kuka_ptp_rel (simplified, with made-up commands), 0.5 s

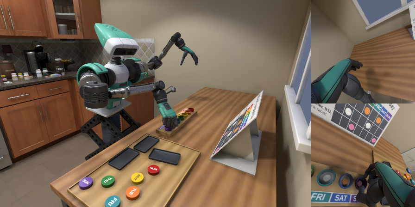R joints 102 47 -95 118 60 -91 100, 490 -136 39, -11 6 -99, 88 -46 -12, 13, tips 18 27 106, 17 67 108, 6 43 72, -10 41 63, -22 39 57. L joints 124 85 -72 112 78 -104 45, 430 421 309, 1 0 -100, -91 -42 -1, 96, tips 15 12 123, 21 -106 124, 4 -106 125, -13 -107 122, -28 -104 102. Torso joints 207. Base. Camera 776 -893 464, -41 85 -34, 90 43 0

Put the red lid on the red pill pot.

R: PTP_REL {A1 0.49, A2 0.03, A3 0.63, A4 0.03, A5 0.74, A6 -0.60, A7 -0.38}
R: GRIP(13.1)
R: SET_ring({ring_x 0.1, ring_y 0.1, ring_z 1.9})
R: SET_little({little_x -0.4, little_y -0.1, little_z 0.9})
